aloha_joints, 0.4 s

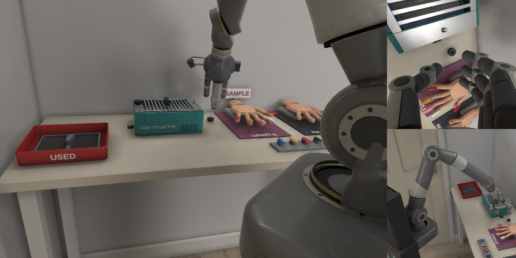R joints -2 24 -38 112 8 29 2, 563 -329 107, 28 -32 -90, 55 -71 43, 36, tips 0 -31 176, 30 28 178, 0 29 178, -30 28 178. Torso joints 634. Base. Camera 31 415 347, 60 -71 -37, -75 -66 6
[-0.041, 0.419, -0.659, 1.956, 0.139, 0.501, 0.038, 0.24, 0.000, -0.031, 0.176, 0.030, 0.028, 0.178, 0.000, 0.029, 0.178, -0.030, 0.028, 0.178, 0.634, 0.000, 0.000, 0.000]

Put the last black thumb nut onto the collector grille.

[0.054, 0.432, -0.549, 2.010, 0.123, 0.350, -0.168, 0.24, 0.000, -0.031, 0.176, 0.030, 0.028, 0.178, 0.000, 0.029, 0.178, -0.030, 0.028, 0.178, 0.634, 0.000, 0.000, 0.000]
